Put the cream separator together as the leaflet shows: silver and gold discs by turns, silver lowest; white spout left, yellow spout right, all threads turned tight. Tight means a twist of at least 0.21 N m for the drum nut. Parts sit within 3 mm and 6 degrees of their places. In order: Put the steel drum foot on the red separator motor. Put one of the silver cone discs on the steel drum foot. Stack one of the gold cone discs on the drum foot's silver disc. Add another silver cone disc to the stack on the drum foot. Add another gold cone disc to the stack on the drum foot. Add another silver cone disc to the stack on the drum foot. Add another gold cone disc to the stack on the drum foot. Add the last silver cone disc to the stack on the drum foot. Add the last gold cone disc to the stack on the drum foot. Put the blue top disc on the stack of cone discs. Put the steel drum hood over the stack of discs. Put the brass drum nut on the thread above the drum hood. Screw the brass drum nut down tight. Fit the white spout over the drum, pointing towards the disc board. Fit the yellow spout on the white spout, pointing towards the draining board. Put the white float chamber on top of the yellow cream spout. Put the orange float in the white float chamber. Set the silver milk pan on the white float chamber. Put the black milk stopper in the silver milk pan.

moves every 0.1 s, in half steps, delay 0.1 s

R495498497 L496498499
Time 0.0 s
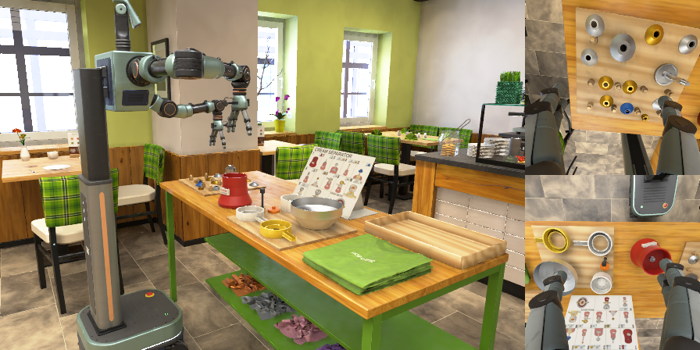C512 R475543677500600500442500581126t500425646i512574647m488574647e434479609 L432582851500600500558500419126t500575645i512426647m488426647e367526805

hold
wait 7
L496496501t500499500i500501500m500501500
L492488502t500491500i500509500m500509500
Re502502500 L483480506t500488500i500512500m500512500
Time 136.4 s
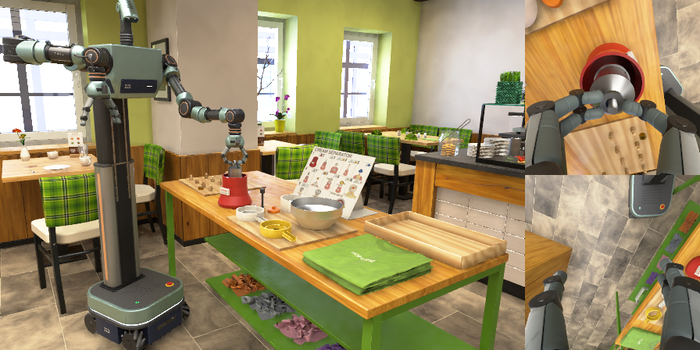C512 R345530634500600500553500585126t500425646i512574647m488574647e266465646 L466589726498600501402498482022t500521630i512481631m488482631e405525776

hold
hold
L499500504500498500500t500488493i500510495m500509495
Lt500496498i500504499m500503499
L499496504t500501500i500499500m500499500
L499492504t500502500i500498500m500498500
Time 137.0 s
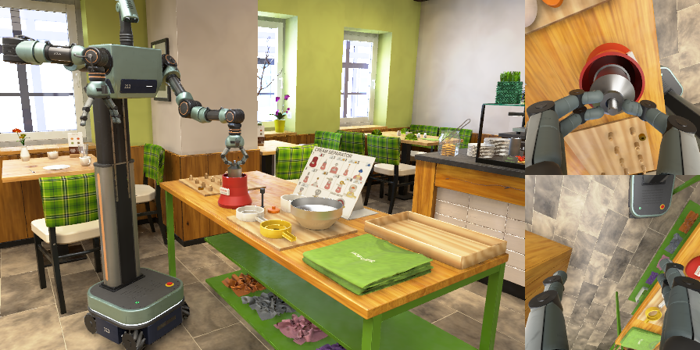C512 R345530634500600500553500585126t500425646i512574647m488574647e266465646 L466589726498600501402499481023t500521629i512480631m488482631e405525776

L499482502500502500500t500504500i500496500m500496500
L497468507t500505500i500495500m500495500
L493450522500500500500t500505500i500495500m500494500
L486442546500498500500t500503500
L479464579
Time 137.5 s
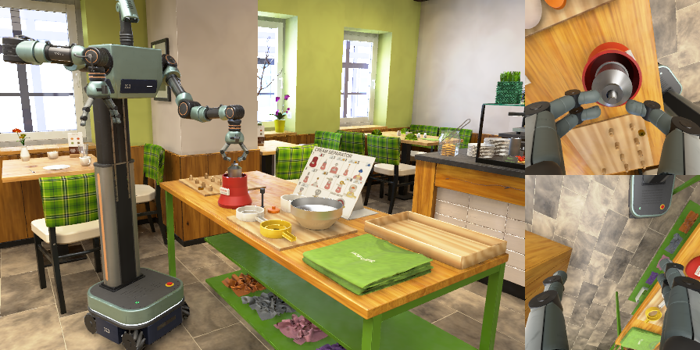C512 R345530634499600500553500585126t500425646i512574647m488574647e266465646 L465582729498600501402499482034t500527629i512475631m488476631e402529779

L477494602500498500500i500500499
L481524613500496500500
L487542610
L491560601
L489570595500498500500
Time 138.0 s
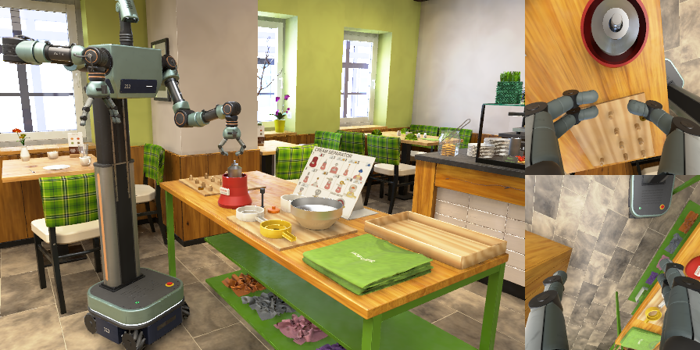C512 R345529634500600500553500585126t500425646i512574647m488574647e266465646 L460585754499600500402499479036t500528629i512474630m488474631e394541799

L479572587500496500500
L464570582
L448568576500498500500
L434566569500498500500
L421562557500498498500
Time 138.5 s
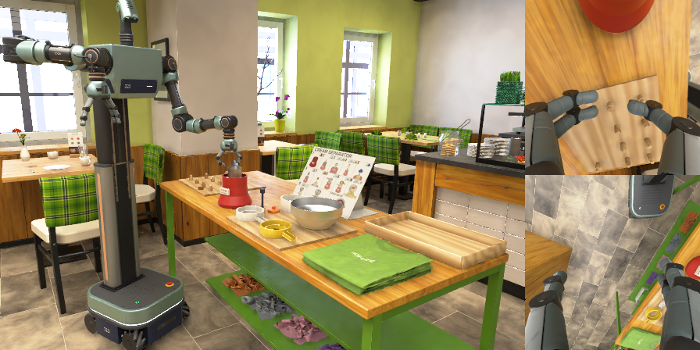C512 R345530634500600500553500585126t500425646i512574647m488574647e266465646 L449605777499600501403499477036t500527629i512474630m488474631e382548819

L415556549500498498500
L403556541500496500500
L403550535
L401548533500498500500
L405550532
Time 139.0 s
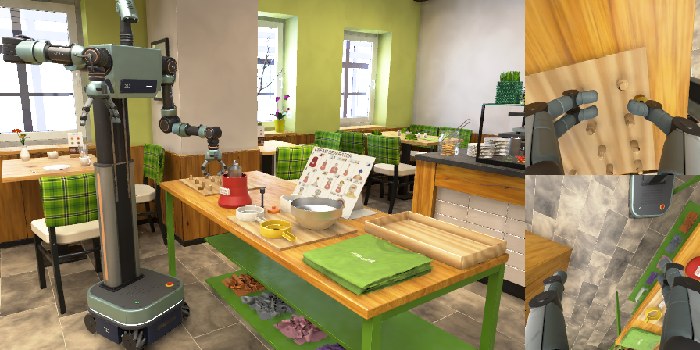C512 R344529634500600500553500585126t500425646i512574647m488574647e266465646 L428618786500600501403500475036t500527629i512474630m488474631e359548829

L426562526498498499500
L449570518
L474560510500498500500
L491542504
L500518502
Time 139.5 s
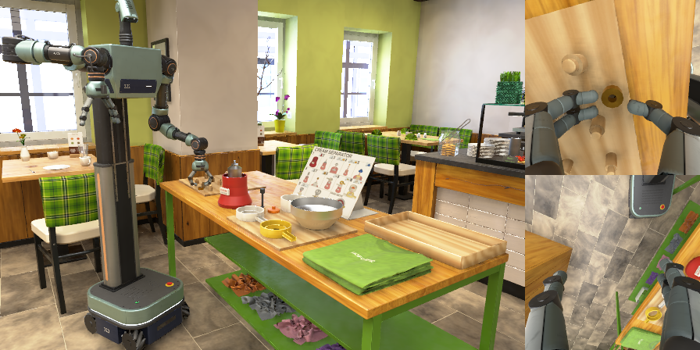C512 R344529634500600500553500585126t500425646i512574647m488574647e266465646 L413634791500600500404500473036t500527629i512474630m488474631e351547830

L500506502
hold
hold
hold
hold
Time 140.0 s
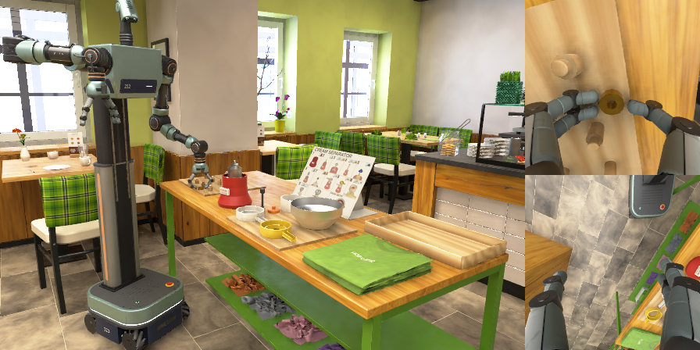C512 R344529634500600500553500585126t500425646i512574647m488574647e266465646 L413635791500600500404500473036t500527629i512474630m488474631e351547830

hold
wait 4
L500502502t500494500i500505500m500505500
L502504501
Li500505500m500505500
L500500502t500502500i500505500m500505500
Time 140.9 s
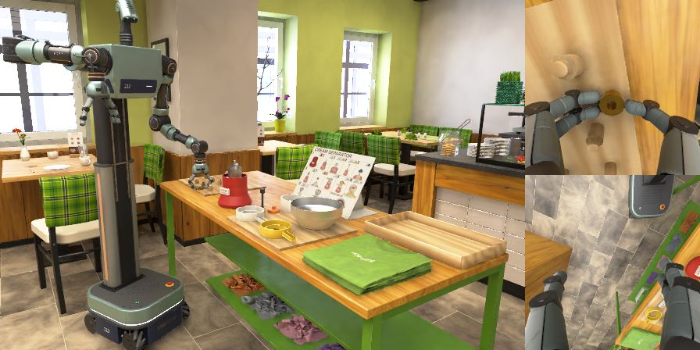C512 R344530634500600500553500585126t500425646i512574647m488574647e266465646 L414636791500600500404500473027t500523629i512479631m488479631e352547830

Lt500497498i500504498m500505498
L499498502t500489494i500509496m500509495
L499496502t500483491i500511494m500511493
L499490502t500485492
L502480501500492500500t500483491i500515493m500514493
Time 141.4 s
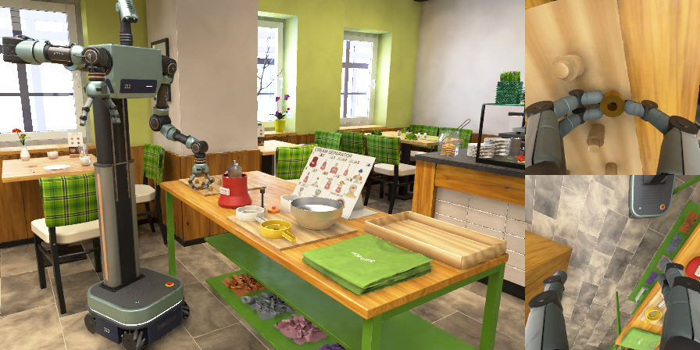C512 R344530634500600500553500585126t500425646i512574647m488574647e266465646 L414636791500600500404500473024t500522628i512480630m488481630e351547830

L510470498500484500500i500515493
L533456490500470500500t500484492i500514493m500514494
L559446482500460500500t500485492i500514493m500513494
L583444477500452500500t500486493i500513494
L596444473500448500500t500487493m500512494
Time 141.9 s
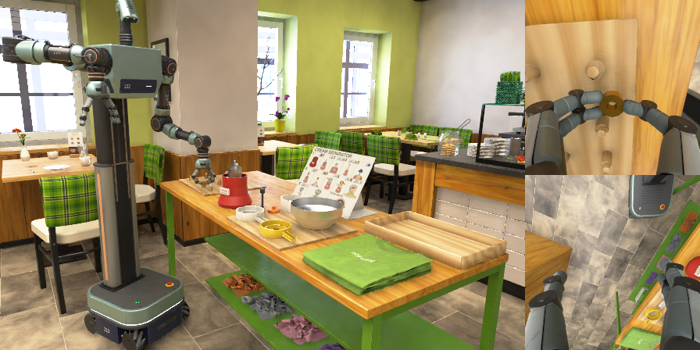C512 R344529634500600500553500585126t500425646i512574647m488574647e266465646 L422625788500600500413500451024t500521629i512480631m488481631e359549829

L596448471500448500500t500487494i500512495m500511495
L597444467500446500500t500488494
L588440463500444500500
L584434456500442500500i500511494m500510495
L573430444500440500500t500489495
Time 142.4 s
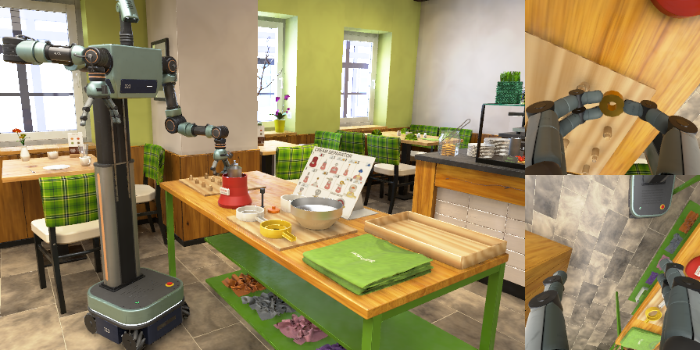C512 R345529634500600500553500585126t500425646i512574647m488574647e266465646 L447611779500600500447500415024t500521629i512480631m488481631e382548819

L559428437500440500500
L545422428500440498500
L529422423500442498500i500510495
L513424417500444500500m500509496
L506426410500444500500
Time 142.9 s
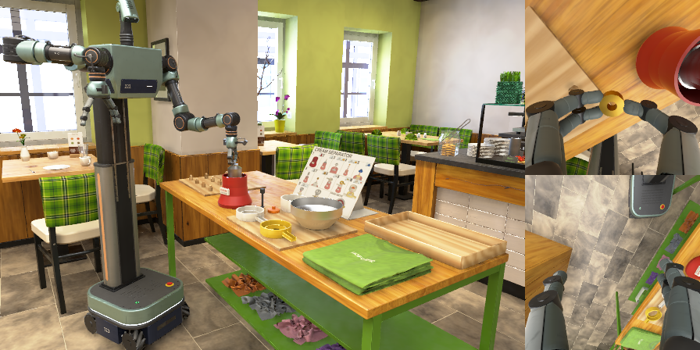C512 R345530634499600500553500585126t500425646i512574647m488574647e266465646 L460592760500600500497500400024t500521629i512480631m488481631e394542800

L506440404500444500500
L512458401500444500500
L518480403500448500500
L522494409500454498500
L518502434500466498500
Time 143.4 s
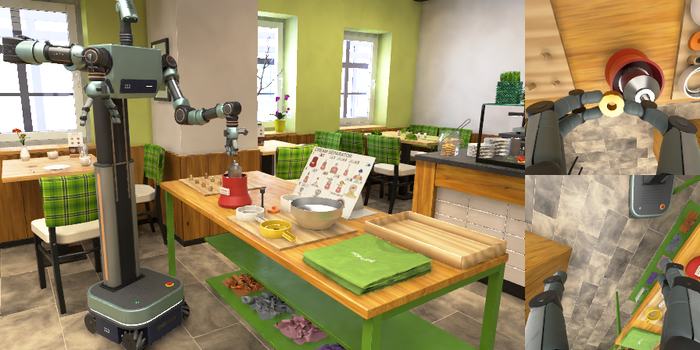C512 R345530634500600500553500585126t500425646i512574647m488574647e266465646 L463581734500600501545501411024t500521629i512480631m488481631e401530780

L509500461498478499500
L503500485
hold
L499498504
hold
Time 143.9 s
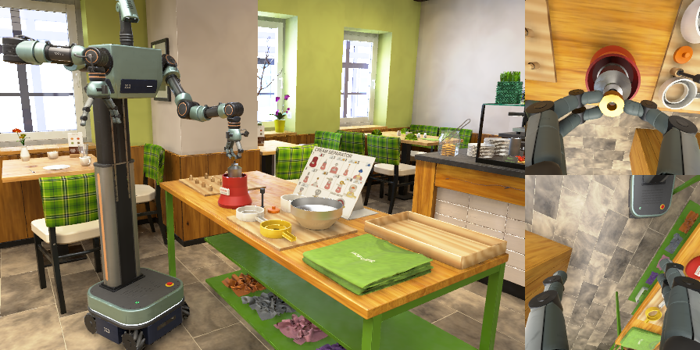C512 R345529634500600500553500585126t500425646i512574647m488574647e266465646 L465582726500600500557500418024t500521629i512480631m488481631e403526776

hold
L500502502
L500508500
L498512500
L499514502
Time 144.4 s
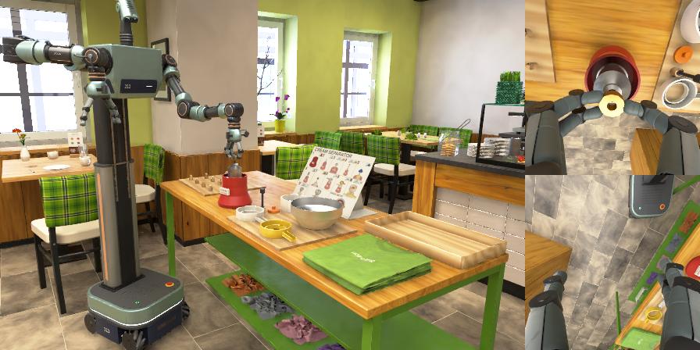C512 R345530634500600500553500585126t500425646i512574647m488574647e266465646 L466583726500600500556500417024t500521629i512480631m488481631e403526776

L499512504t500490496
L499510504
L499504502
hold
hold
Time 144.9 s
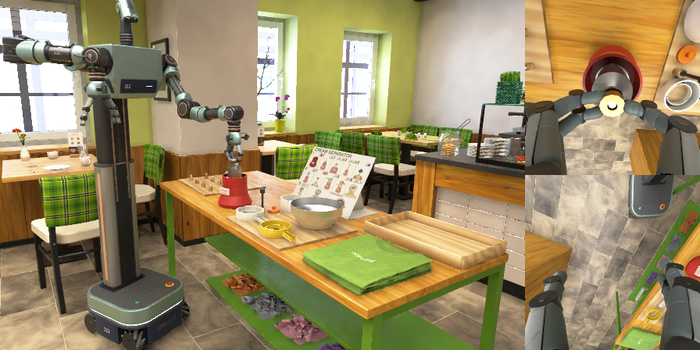C512 R345529634500600500553500585126t500425646i512574647m488574647e266465646 L466586726500600500556500417024t500522629i512480631m488481631e404526776

L499500502500508500500
L499500502500522500500
L499500502500544500500
L499500502498564500500
L499500502498578500500
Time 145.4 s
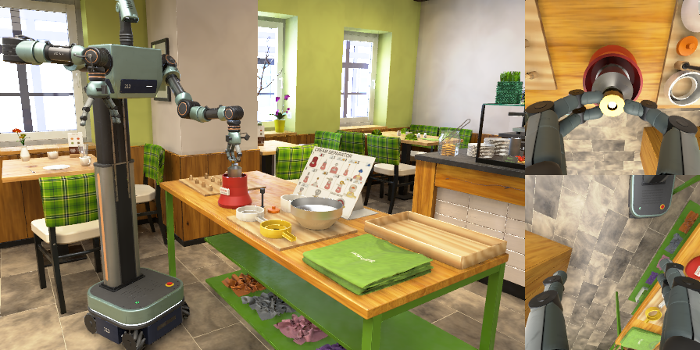C512 R345530634500600500553500585126t500425646i512574647m488574647e266465646 L465586726500600500531500405024t500522629i512480631m488481631e404526776

L499500504500582500500
L499500504500582500500
L499500502500582500500
L499500504498582500500
L499500504498582500500
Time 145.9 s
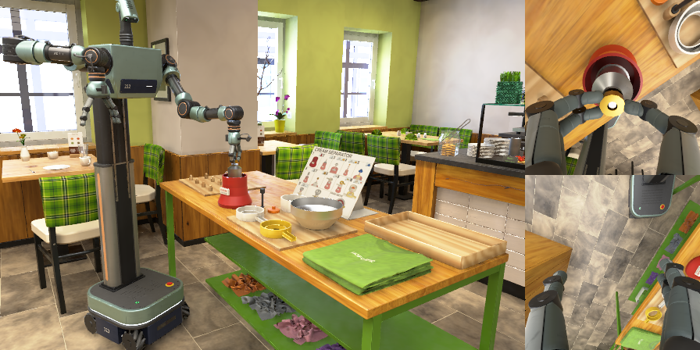C512 R345530634500600500553500585126t500425646i512574647m488574647e266465646 L465586726500600501466501406024t500522629i512480630m488481631e404526776

L499498504500584500500
L499500502500582500500
L499500502498580500500
L499500504498580500500
L499500504500582500500
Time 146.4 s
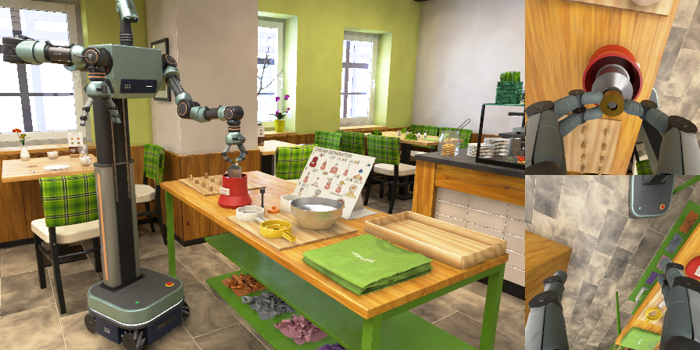C512 R345530634500600500553500585126t500425646i512574647m488574647e266465646 L466586726500600500411500454024t500522629i512480630m488481631e403526777

L499500502500584500500
L499498502500584502500
L499500504500580502500
L499500504500582500500
L499500504500582500500
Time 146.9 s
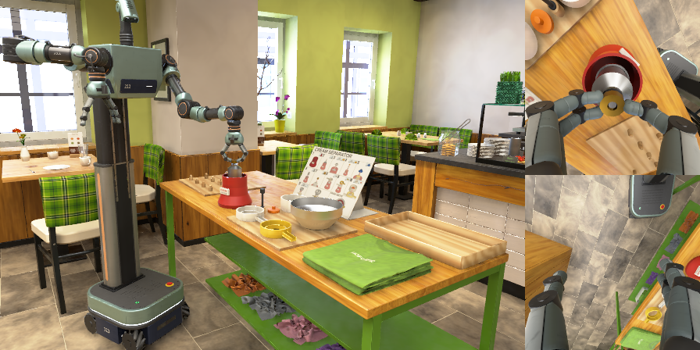C512 R345530634500600500553500585126t500425646i512574647m488574647e266465646 L466586726500600500403500526024t500522629i512480630m488481631e404526776

L499498502500582500500
L499498502500582502500
L499500502500582502500
L499500504500582500500
L499500504498582500500
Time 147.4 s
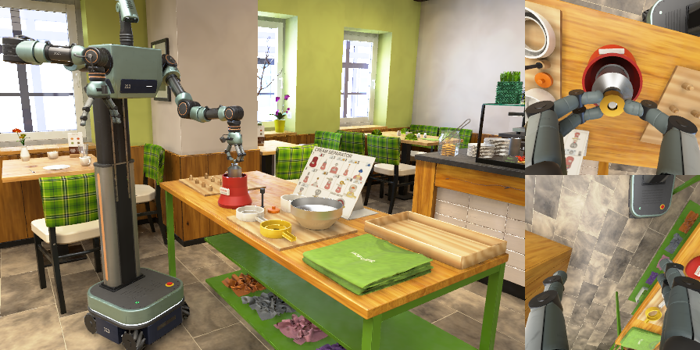C512 R345530634500600500553500585126t500425646i512574647m488574647e266465646 L466586726500600500452500588024t500522629i512480630m488481631e404526776

L499500504500582500500
L499500504500584500500
L499498502500582500500
L499500504500582500500
L499500504500582500500
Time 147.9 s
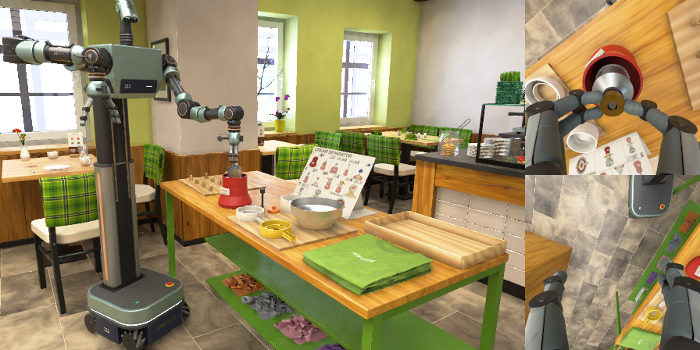C512 R345530634500600500553500585126t500425646i512574647m488574647e266465646 L466586726500600500517500599024t500522629i512480630m488481631e404526777

L499498504500582500500
L499498504500582500500
L499498504500582500500
L499500504500582500500
L499500502500582498500
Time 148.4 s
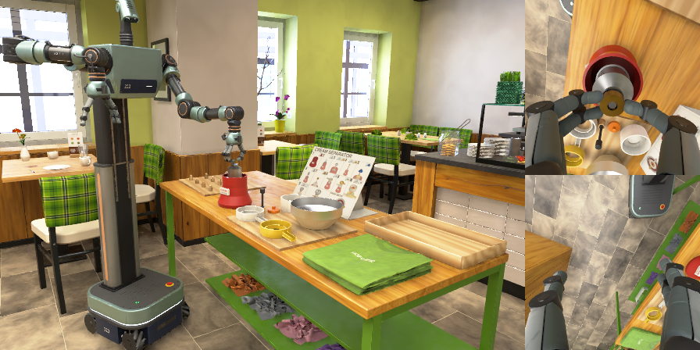C512 R345530634500600500553500585126t500425646i512574647m488574647e266465646 L466586726499600500579501561024t500522629i512480631m488481631e404526777

L499500502500582498500t500489495i500511494
L499498504500584500500
L499498504500582500500
L500500502500578500500
L499500502500568498500
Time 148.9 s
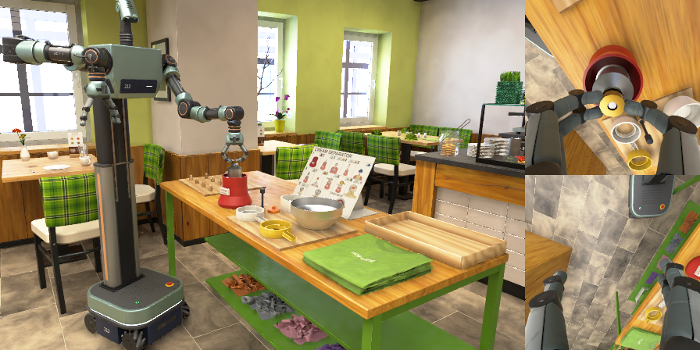C512 R345530634500600500553500585126t500425646i512574647m488574647e266465646 L466586726499600500599501486024t500522629i512480630m488481631e404526776

L499500504500552498500
L499500504500528500500
hold
hold
L501500504500496500500t500492496i500508496m500506497
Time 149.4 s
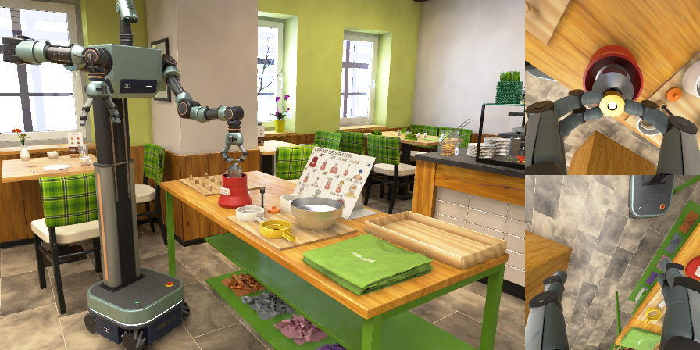C512 R345530634500600500553500585126t500425646i512574647m488574647e266465646 L466586726500600500593501462024t500522629i512480630m488481631e404526776

L499500504500490498500t500498499i500502499m500502499
L499500504500482498500t500501500i500499500m500499500
L499500502500470500500t500502500i500498500m500498500
L499500502498440500500t500503500i500497500m500497500
L501498504498412500500i500497500
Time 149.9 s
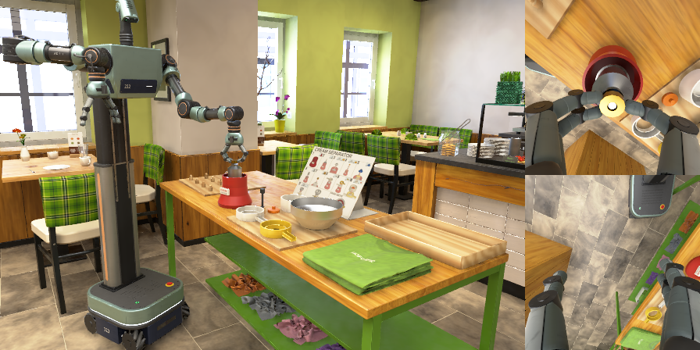C512 R345530634500600500553500585126t500425646i512574647m488574647e266465646 L466586726500600501598500479028t500524629i512479630m488479631e404526776

L499498504500396500500i500498500
L499496502500394500500t500499500m500498500
L499498502500394500500t500499500
L499498502500394500500
L499498504500392500500
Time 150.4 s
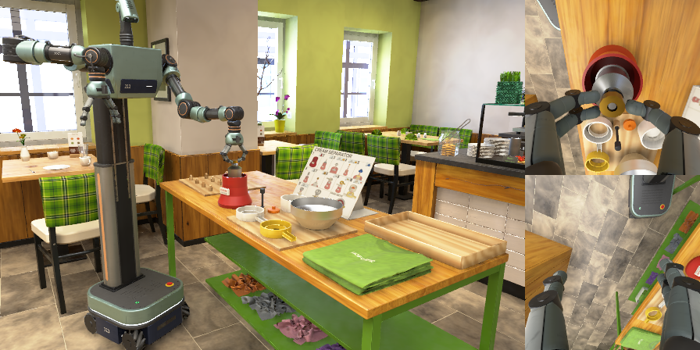C512 R345529634500600500553500585126t500425646i512574647m488574647e266465646 L466586726500600500575500566031t500525629i512477630m488477631e404526777

L499498504500394500500
L499498504500394500500
L499498502500394500500
L499498502500392500500
L499498502500392500500
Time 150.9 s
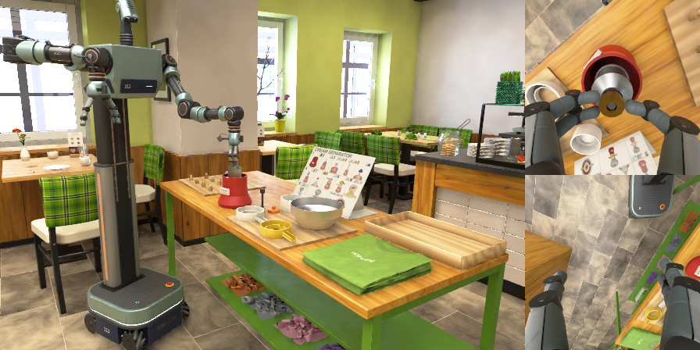C512 R345530634500600500553500585126t500425646i512574647m488574647e266465646 L466586726500600500488500599031t500524629i512477630m488476631e404526777

L499498502500396500500
L499498502500394500500
L499498502500392500500
L499498504500392500500
L499498504500394500500
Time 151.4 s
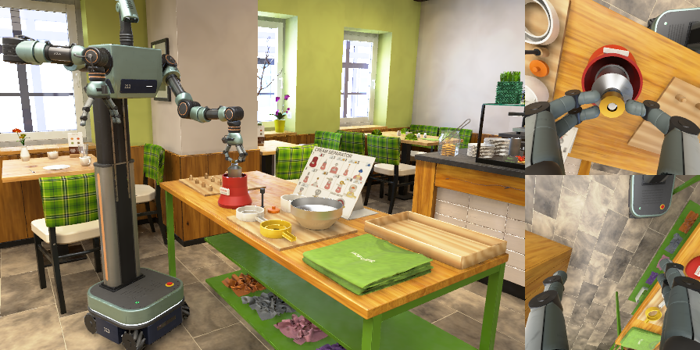C512 R345530634500600500553500585126t500425646i512574647m488574647e266465646 L466586726500600500411500547031t500524629i512477630m488476631e404526776

L499498502500394500500
L499498502500394500500
L500498502500392500500
L500498502500392500500
L500498502500392500500
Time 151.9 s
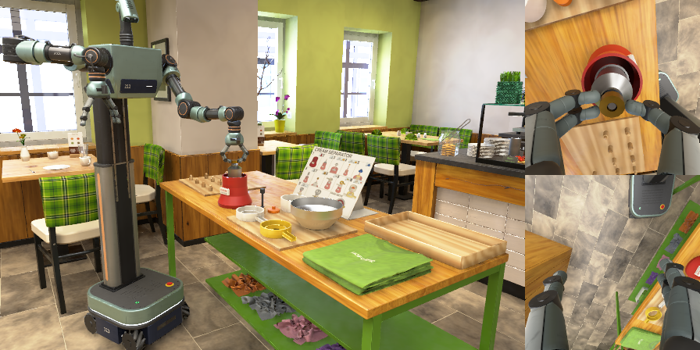C512 R345530634500600500553500585126t500425646i512574647m488574647e266465646 L466586726499600500411499454031t500524629i512477630m488476631e404526776

L499498502500394498500
L499498504500394498500
L499498504500392500500
L499498504500392502500
L500498502500392500500
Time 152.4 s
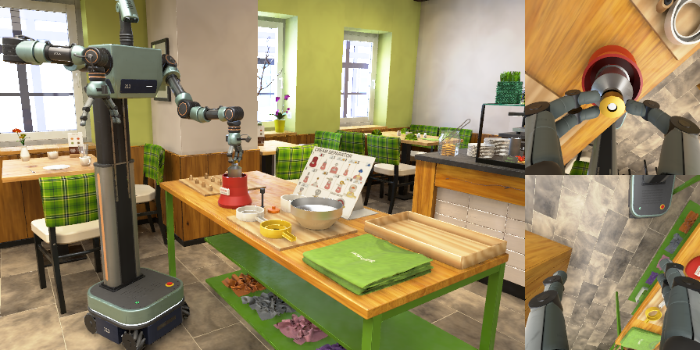C512 R345530634500600500553500585126t500425646i512574647m488574647e266465646 L466586726500600500487500401031t500525629i512477630m488476631e404526776

L500498502500398500500
L499498502500416500500
L499498504500440500500
L499498504500468500500
hold
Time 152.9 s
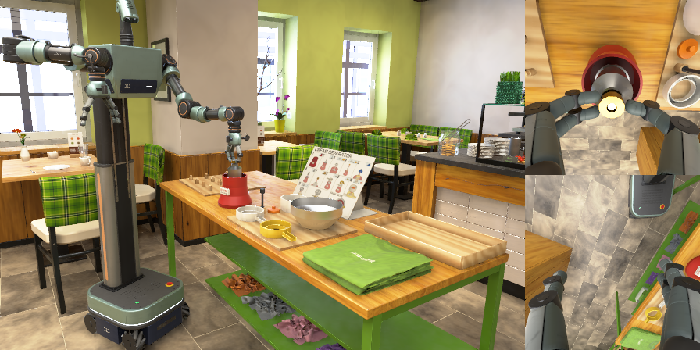C512 R345530634500600500553500585126t500425646i512574647m488574647e266465646 L466587726500600500557500418031t500524629i512477630m488476631e404526776

hold
L499498502500500500500
hold
L499498502500502500500t500495500i500505500m500505500
L499496502500506500500
L499496502500514500500t500498500i500505500m500505500
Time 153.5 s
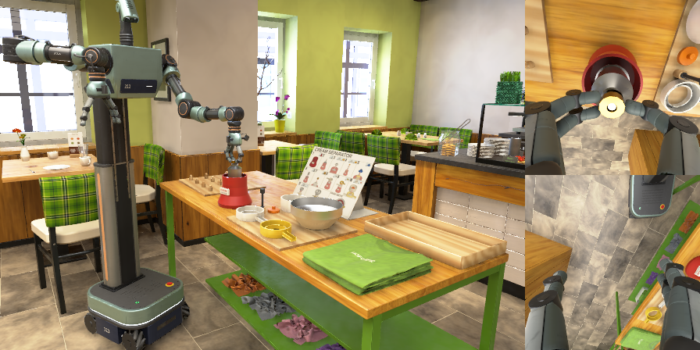C512 R345530634500600500553500585126t500425646i512574647m488574647e266465646 L466586725500600500557500418025t500522630i512480631m488479631e404526776

L499496502500522500500t500497498i500502499m500503498
L499498502500544500500t500490494i500507496m500508495
L499498502498574500500t500484491i500512493m500512493
L499496502498596500500t500485491
L499496504498606499500t500484491i500514493m500514493
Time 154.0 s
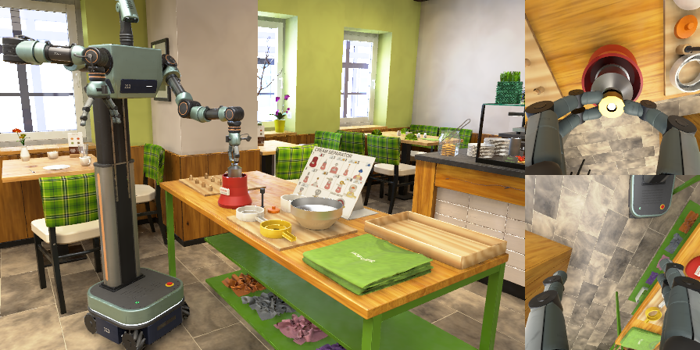C512 R345530634500600500553500585126t500425646i512574647m488574647e266465646 L466587725499600500500500400023t500521629i512480630m488480630e404525776

L499496504500606498500t500484492m500514494
L499496504500610500500t500485492i500513494m500513494
L499496504500608500500t500486492
L499498504498606500500t500487493i500512494m500512494
L499498504498606500500
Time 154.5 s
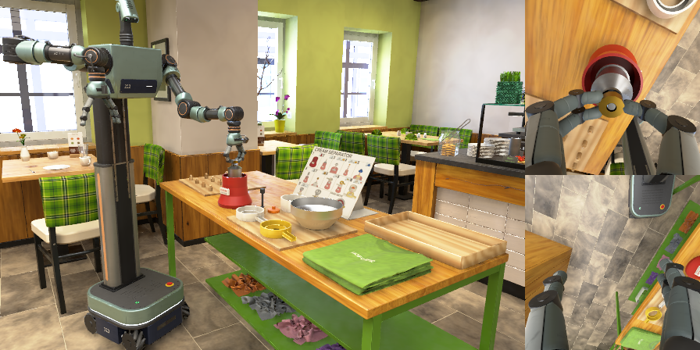C512 R345530634500600500553500585126t500425646i512574647m488574647e266465646 L466587725500600500423500436023t500520629i512480631m488480631e404526776

L499498504498606500500t500488494i500511495m500511495
L499498504500606500500
L499498504500608500500i500510495m500510495
L499498502500608502500t500489494
L499498504499608502500
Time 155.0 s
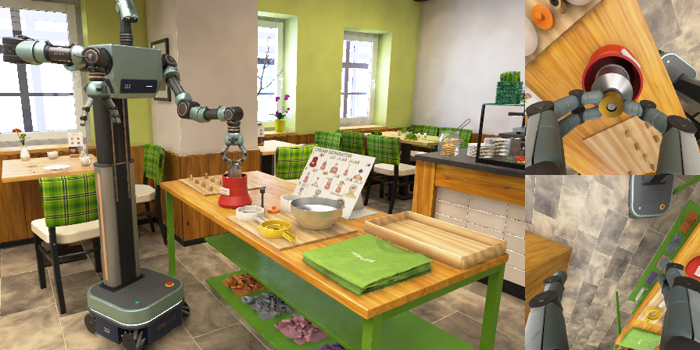C512 R345530634500600500553500585126t500425646i512574647m488574647e266465646 L466587726500600500407500536023t500521629i512480631m488480631e404526776

L499498504498608500500
L499498504500608500500
L499498502500606500500
L499498502500608502500
L501498504500608500500
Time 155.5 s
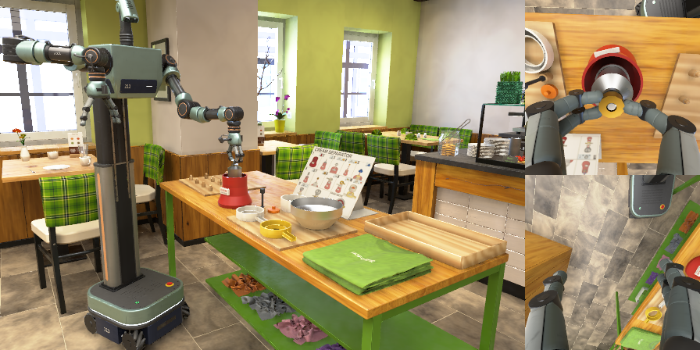C512 R345530634500600500553500585126t500425646i512574647m488574647e266465646 L466587726500600500476500597023t500521629i512480631m488480631e404526777

L501498504500610500500
L499498504500608500500
L499498502500608500500
L500496502500608500500
L500496502500608500500
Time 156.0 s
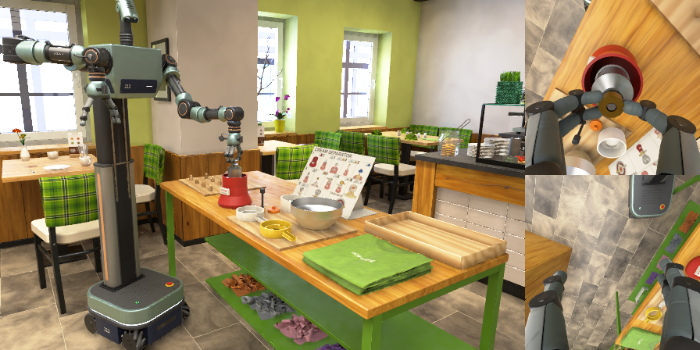C512 R345530634500600500553500585126t500425646i512574647m488574647e266465646 L466587726500600500559501581023t500520629i512480631m488480631e404526777

L499498502500608500500
L499496502500606498500
L499496502500604498500
L499496502500608500500
L499496502500594500500
